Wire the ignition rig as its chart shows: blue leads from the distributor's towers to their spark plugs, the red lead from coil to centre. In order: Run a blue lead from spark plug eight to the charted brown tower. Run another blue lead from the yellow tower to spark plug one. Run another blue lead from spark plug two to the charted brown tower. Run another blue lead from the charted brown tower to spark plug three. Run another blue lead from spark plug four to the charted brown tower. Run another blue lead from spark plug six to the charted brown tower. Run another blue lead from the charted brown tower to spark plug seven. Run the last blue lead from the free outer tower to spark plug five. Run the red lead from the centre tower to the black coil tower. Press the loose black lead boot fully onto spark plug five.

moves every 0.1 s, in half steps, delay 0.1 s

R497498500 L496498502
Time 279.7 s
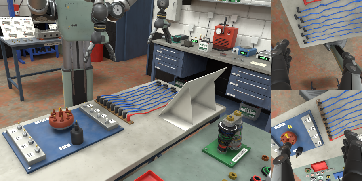C524 R458584545500600500591500542126t500425645i523574647m500574647r477574647e386491544 L544575633499600501410500457126t500576645i523426647m500426647r477426647e524483703

Ri500503499r500503499
Ri500511495r500511495
Ri500517491r500517491 L497498500
Ri500521487r500521487
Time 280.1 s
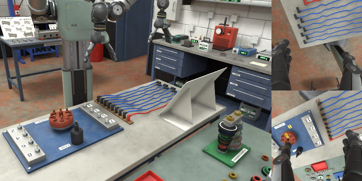C524 R459584545500600500591500542126t500425645i523583643m500574647r477583643e387491544 L544575633499600501410500457126t500576645i523426647m500426647r477426647e524483703

Ri500517489r500517489
Ri500512492r500512492
Ri500508494r500508494
hold
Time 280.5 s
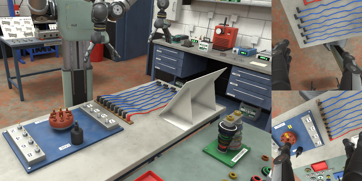C524 R459584545500600500591500542126t500424645i523601631m500574647r477601631e387491544 L544575633499600501410500457126t500576645i523426647m500426647r477426647e524483703

hold
Li500498499r500498499
Li500490495r500490495
Li500486493r500486493
Li500480489r500480489
Li500485491r500485491
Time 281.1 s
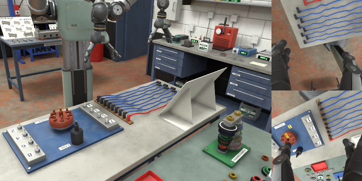C524 R459584545500600500591500542126t500424645i523602629m500574647r477602629e387491544 L544575633499600501410500457126t500576645i523418643m500426647r477418643e524483703

Li500487491r500487491
Li500491492r500491492
hold
hold
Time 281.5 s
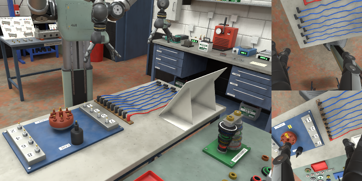C524 R459584545500600500591500542126t500424645i523602629m500574647r477602629e387491544 L544575633499600501410500457126t500576645i523400631m500426647r477400631e524483703

R496494502 L496492502
R496480502e503484500 L496478502i500499500r500499500e502482497
R496462502e503466500 L496462502i500500501r500500501e502464497
R496452502e502456501 L497452500i500500501r500500501e501456496
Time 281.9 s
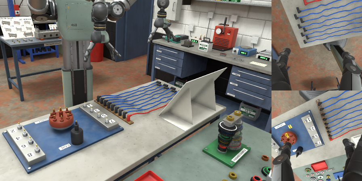C524 R459581545500600500591500542126t500424645i523602629m500574647r477602629e386487544 L544572633499600501410500457126t500576645i523397628m500426647r477397628e523479703

R496450502e502456504 L496450502e501456496
R497454500e503458502 L496454502e501458496
R497460500e503462500 L497460500i500499499r500499499e503460495
R497472500e505468496 L497470500e509466494
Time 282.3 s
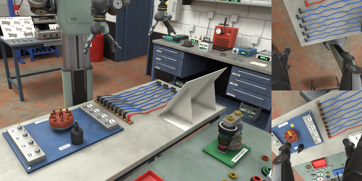C524 R458571545500600500591500542126t500424645i523602629m500574647r477602629e386477545 L544562633499600501410500457126t500576645i523399630m500426647r477399630e523469703

Le508482496
R496498502
hold
hold
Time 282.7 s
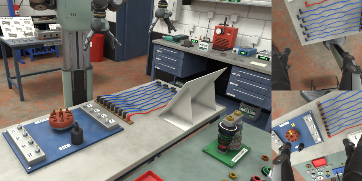C524 R458569545500600500591500542126t500424645i523602629m500574647r477602629e386475544 L544560633499600501410500457126t500576645i523399630m500426647r477399630e524467703

hold
B501500502
B509499511
B522497526
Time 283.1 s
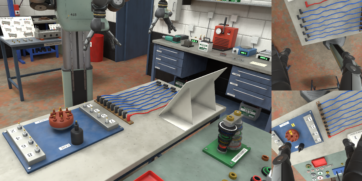C524 R459569545500600500591500542126t500424645i523602629m500574647r477602629e387475544 L544559633499600501410500456126t500576645i523399630m500426647r477399630e524467703

B533495540
B537495545
B535496542
B525497530
